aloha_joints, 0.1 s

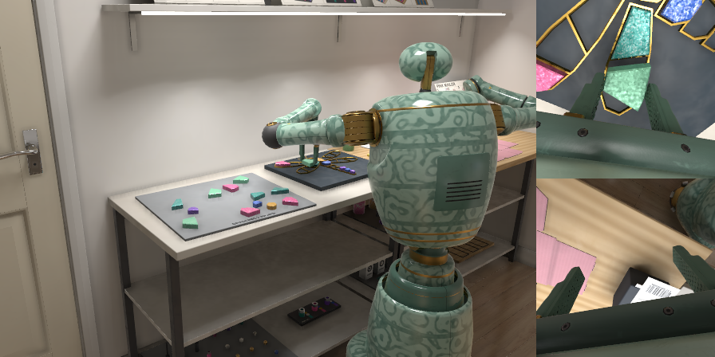R joints 73 84 -43 123 -133 133 109, 399 -401 152, 0 0 -100, -87 49 0, 110. L joints 86 46 -68 101 123 -125 46, 533 244 64, 0 0 -100, -76 -65 0, 51. Torso joints 213. Base. Camera -1272 909 638, 91 -25 -32, -26 -97 0
[1.494, 0.804, -1.193, 1.761, 2.148, -2.187, 0.804, 0.47, 1.276, 1.467, -0.753, 2.141, -2.315, 2.316, 1.899, 1.00, 0.213, 0.000, 0.000, 0.000]

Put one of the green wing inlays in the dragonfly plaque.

[1.451, 0.793, -1.161, 1.758, 2.120, -2.196, 0.804, 0.43, 1.277, 1.467, -0.753, 2.141, -2.315, 2.318, 1.898, 1.00, 0.213, 0.000, 0.000, 0.000]
